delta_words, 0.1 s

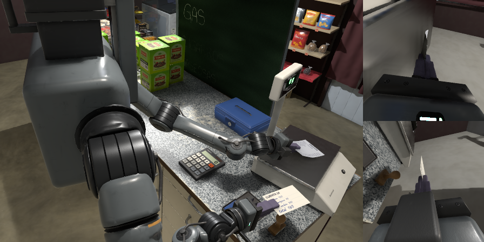R 307 651 511, 90 5 43, 4 -100 2, 0. L 485 674 809, 87 34 35, 31 -94 13, 5. Base. Camera 1796, 3 58 82, 100 -5 0

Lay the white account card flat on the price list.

R right 0 L down 1 away 1 tipaway 0 open 19 B500500500
